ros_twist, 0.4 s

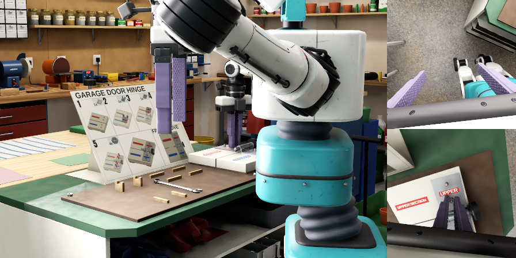R 246 -704 62, 0 -1 -100, -83 -56 0, 12. L 280 220 283, 0 0 -100, 0 -100 0, 128. Base. Camera 85 1201 437, 16 -97 -17, -99 -16 0

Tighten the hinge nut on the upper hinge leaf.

right_twist: {linear: {x: 0.000, y: 0.000, z: 0.000}, angular: {x: 0.01, y: 0.00, z: -2.24}}
right_gripper: {position: 0.000}
left_twist: {linear: {x: 0.000, y: 0.000, z: 0.000}, angular: {x: 0.00, y: 0.00, z: 0.00}}
left_gripper: {position: 0.128}
cmd_vel: {linear: {x: 0.000, y: 0.000}, angular: {z: 0.000}}
